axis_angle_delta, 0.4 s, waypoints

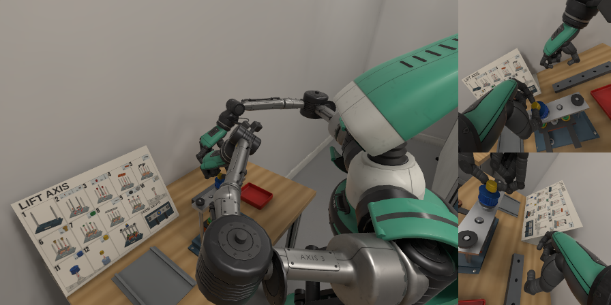R 539 -225 964, 0 -1 -100, 71 70 -1, 31, tips 16 15 107, 16 79 108, 6 43 74, -10 40 66, -22 39 59. L 465 -74 1011, -4 -16 -99, -96 28 -1, 5, tips 18 -33 106, 18 -60 108, 6 -45 63, -10 -43 56, -22 -42 51. Base. Camera 273 554 1498, 22 -83 -51, -97 -26 1

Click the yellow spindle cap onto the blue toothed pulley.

right thumb: 0.0 0.0 0.0; index: 0.0 0.0 0.0; middle: 0.0 0.0 0.0; ring: 0.0 0.0 0.0; little: 0.1 0.0 0.0
left position: 0.0 0.0 -1.1; gripper: 0.0; thumb: 0.1 -1.3 -0.6; index: 0.3 1.4 -0.8; middle: 0.0 0.0 0.0; ring: 0.0 0.0 0.0; little: 0.1 0.1 0.1
